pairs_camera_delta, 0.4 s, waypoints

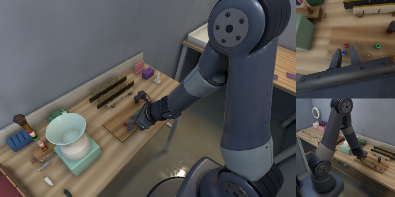R -72 97 709, -67 30 68, 36 -67 65, 24. Base. Camera 659, 8 -67 -73

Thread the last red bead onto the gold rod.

position x=-31 y=+10 z=+27 rotation rx=-0.5 ry=-0.2 rz=+0.2 | base forward=+0 left=+0 turn_left=+0.0
